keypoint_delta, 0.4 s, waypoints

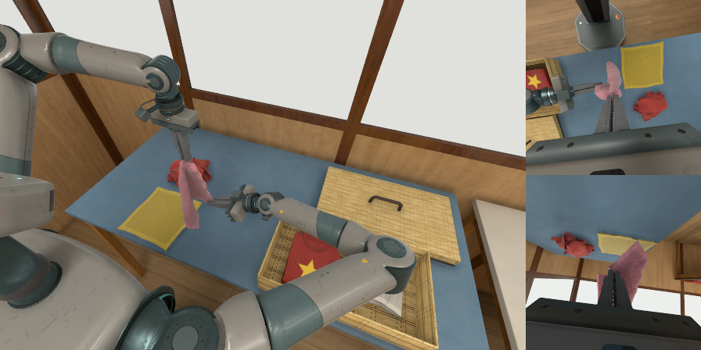R -183 704 534, -83 43 35, -38 0 -92, 3. L -240 504 562, 0 100 0, -93 0 38, 4. Base. Camera 1658, 1 72 69, 100 -1 0

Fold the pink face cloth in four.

R526472490520538489524538497 L500512500504500498496500502 B500500500
